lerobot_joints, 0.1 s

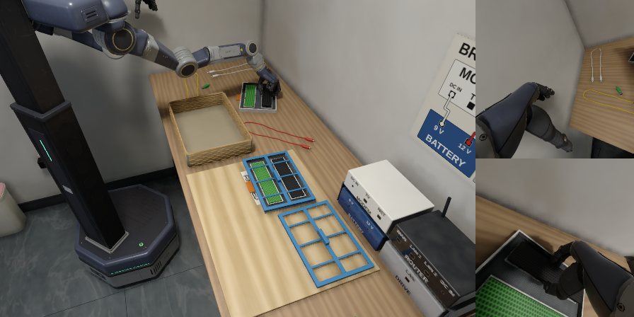R joints 18 58 25 28 -44 -61 44, 621 -518 32, -7 6 -100, 40 -91 -8, 40, tips 16 18 124, 24 74 125, 6 73 125, -10 43 56, -22 42 51. L joints -49 65 23 99 -45 -116 -5, 487 23 357, 0 0 -100, -100 0 0, 96, tips 15 12 123, 21 -106 124, 4 -106 125, -13 -107 122, -28 -104 102. Torso joints 616. Base. Camera -590 -1001 804, 65 35 -68, 47 -88 0
{"right_j1.pos": 18.0, "right_j2.pos": 58.1, "right_j3.pos": 24.6, "right_j4.pos": 28.2, "right_j5.pos": -44.3, "right_j6.pos": -60.5, "right_j7.pos": 43.5, "right_grip.pos": 42, "right_thumb_x.pos": 15.8, "right_thumb_y.pos": 18.2, "right_thumb_z.pos": 124.4, "right_index_x.pos": 23.8, "right_index_y.pos": 73.6, "right_index_z.pos": 125.3, "right_middle_x.pos": 6.0, "right_middle_y.pos": 73.2, "right_middle_z.pos": 125.3, "right_ring_x.pos": -10.3, "right_ring_y.pos": 43.2, "right_ring_z.pos": 56.1, "right_little_x.pos": -22.0, "right_little_y.pos": 41.9, "right_little_z.pos": 51.2, "left_j1.pos": -49.4, "left_j2.pos": 65.1, "left_j3.pos": 23.4, "left_j4.pos": 98.8, "left_j5.pos": -45.5, "left_j6.pos": -115.6, "left_j7.pos": -4.6, "left_grip.pos": 100, "left_thumb_x.pos": 15.0, "left_thumb_y.pos": 12.0, "left_thumb_z.pos": 123.1, "left_index_x.pos": 21.1, "left_index_y.pos": -105.7, "left_index_z.pos": 124.2, "left_middle_x.pos": 4.0, "left_middle_y.pos": -106.2, "left_middle_z.pos": 125.3, "left_ring_x.pos": -12.5, "left_ring_y.pos": -106.9, "left_ring_z.pos": 121.5, "left_little_x.pos": -28.1, "left_little_y.pos": -104.4, "left_little_z.pos": 102.2, "t1.pos": 616.3, "forward.pos": 0.0, "left.pos": 0.0, "turn_left.pos": 0.0}

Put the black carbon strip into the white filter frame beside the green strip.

{"right_j1.pos": 16.8, "right_j2.pos": 55.1, "right_j3.pos": 24.2, "right_j4.pos": 32.0, "right_j5.pos": -44.5, "right_j6.pos": -58.5, "right_j7.pos": 44.7, "right_grip.pos": 26, "right_thumb_x.pos": 16.9, "right_thumb_y.pos": 33.1, "right_thumb_z.pos": 121.6, "right_index_x.pos": 22.8, "right_index_y.pos": 65.6, "right_index_z.pos": 123.6, "right_middle_x.pos": 5.5, "right_middle_y.pos": 65.4, "right_middle_z.pos": 123.3, "right_ring_x.pos": -10.6, "right_ring_y.pos": 42.7, "right_ring_z.pos": 55.6, "right_little_x.pos": -21.4, "right_little_y.pos": 41.5, "right_little_z.pos": 51.1, "left_j1.pos": -49.4, "left_j2.pos": 65.2, "left_j3.pos": 23.5, "left_j4.pos": 98.8, "left_j5.pos": -45.5, "left_j6.pos": -115.6, "left_j7.pos": -4.6, "left_grip.pos": 100, "left_thumb_x.pos": 15.0, "left_thumb_y.pos": 12.0, "left_thumb_z.pos": 123.1, "left_index_x.pos": 21.1, "left_index_y.pos": -105.7, "left_index_z.pos": 124.2, "left_middle_x.pos": 4.0, "left_middle_y.pos": -106.2, "left_middle_z.pos": 125.3, "left_ring_x.pos": -12.5, "left_ring_y.pos": -106.9, "left_ring_z.pos": 121.5, "left_little_x.pos": -28.1, "left_little_y.pos": -104.4, "left_little_z.pos": 102.2, "t1.pos": 616.3, "forward.pos": -0.2, "left.pos": -0.1, "turn_left.pos": 0.0}
